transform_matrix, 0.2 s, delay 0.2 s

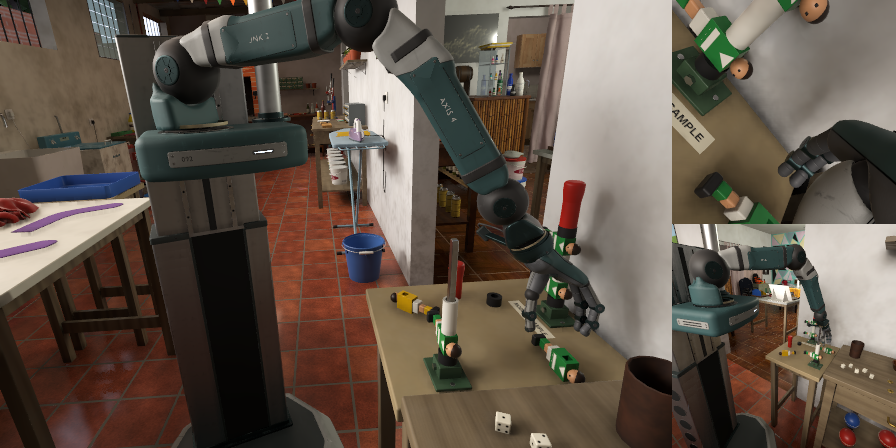R 478 507 78, 18 -14 -97, 37 93 -7, 71, tips 15 4 124, 21 90 126, 4 90 126. Base. Camera 856 -29 467, -88 34 -33, 37 93 -4
matrix: -0.911 0.373 0.177 0.478 0.351 0.925 -0.144 0.507 -0.218 -0.069 -0.974 0.078; gripper: 0.071; thumb: 0.015 0.004 0.124; index: 0.021 0.090 0.126; middle: 0.004 0.090 0.126
base: 0.000 0.000 0.000

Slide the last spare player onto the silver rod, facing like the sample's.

matrix: -0.901 0.248 0.356 0.500 0.230 0.969 -0.094 0.507 -0.368 -0.003 -0.930 0.080
